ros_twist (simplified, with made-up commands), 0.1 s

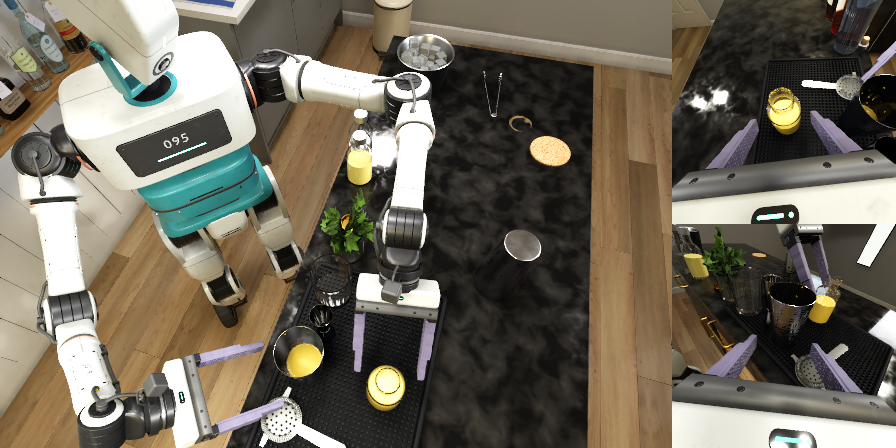R 584 -26 72, 4 86 -50, 100 -5 0, 99. L 677 178 102, 52 -35 -77, -57 -82 -1, 98. Camera 777 64 834, -47 19 -86, 45 89 -5

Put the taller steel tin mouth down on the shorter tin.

right_twist: {linear: {x: 0.003, y: 0.086, z: -0.023}, angular: {x: 0.00, y: 0.00, z: 0.00}}
right_gripper: {position: 0.099}
left_twist: {linear: {x: -0.050, y: 0.144, z: 0.185}, angular: {x: 0.00, y: -0.03, z: 0.17}}
left_gripper: {position: 0.101}
